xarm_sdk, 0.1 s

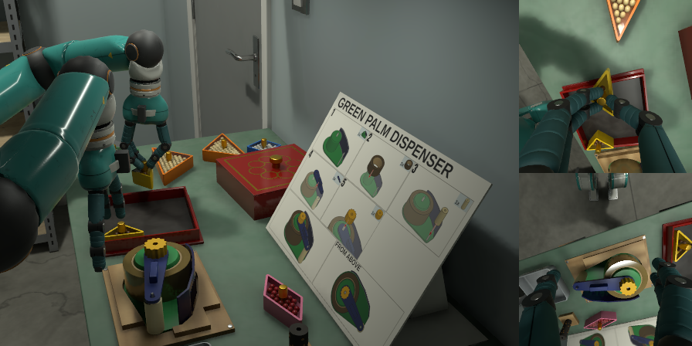R 439 4 140, 0 0 -100, 0 100 0, 126, tips 0 -75 146, 12 74 147, -12 74 147. L 466 360 102, -7 3 -100, 99 -13 -8, 3, tips 0 9 145, 12 -11 147, -12 -11 146. Base. Camera 609 -800 603, 7 90 -42, 100 -8 -1
right.set_servo_cartesian([439.5, 4.4, 139.5, -179.9, 0.0, -180.0])
right.set_gripper_position(850)
right.move_thumb(0.0, -74.9, 145.6)
right.move_index(11.5, 73.6, 146.7)
right.move_middle(-11.5, 73.6, 146.7)
left.set_servo_cartesian([466.3, 359.9, 102.1, -175.5, -1.0, 82.5])
left.set_gripper_position(18)
left.move_thumb(0.0, 8.6, 145.4)
left.move_index(11.5, -11.1, 146.5)
left.move_middle(-11.5, -11.2, 146.4)
base.move(0.0, 0.0, 0.0)

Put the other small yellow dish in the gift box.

right.set_servo_cartesian([439.4, 4.2, 139.5, -180.0, 0.0, -180.0])
left.set_servo_cartesian([482.2, 314.1, 103.1, -175.1, -0.7, 85.0])
left.set_gripper_position(0)
left.move_thumb(0.0, 2.5, 142.7)
left.move_index(11.5, -6.6, 144.9)
left.move_middle(-11.5, -6.7, 144.4)
base.move(0.1, -0.2, 0.0)
